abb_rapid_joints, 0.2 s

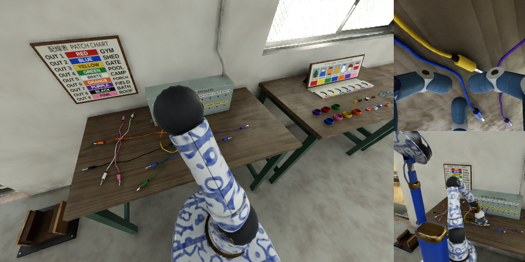R joints -36 31 -36 122 -6 21 67, 497 -43 44, 22 -32 -92, 51 -77 38, 20, tips 0 -17 133, 16 9 133, -16 9 133. Torso joints 483. Base. Camera 15 128 705, 63 -19 -75, -29 -96 0
MoveAbsJ [-36.0,30.6,-36.1,121.9,-5.9,21.2,67.4], vmax, fine, tool0;
g_MoveTo 19.8;
Set_thumb [0.0,-17.0,133.1];
Set_index [16.1,9.2,132.6];
Set_middle [-15.6,9.3,132.9];
Set_torso [482.9];
Set_base [0.0,0.0,0.0];

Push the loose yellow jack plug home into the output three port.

g_MoveTo 10.2;
Set_thumb [0.0,0.0,129.1];
Set_index [16.2,9.4,132.5];
Set_middle [-16.2,10.0,132.8];
